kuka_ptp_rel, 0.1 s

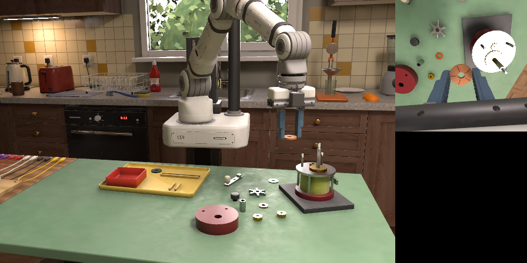R joints -33 40 76 0 64 13, 595 345 193, 0 0 -100, -33 94 0, 35. Torso joints 535. Base. Camera 1568 271 438, -96 -17 -24, -17 99 -2

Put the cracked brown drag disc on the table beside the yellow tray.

PTP_REL {A1 2.02, A2 -0.39, A3 2.31, A4 -0.01, A5 -1.93, A6 -2.02}
GRIP(24.6)
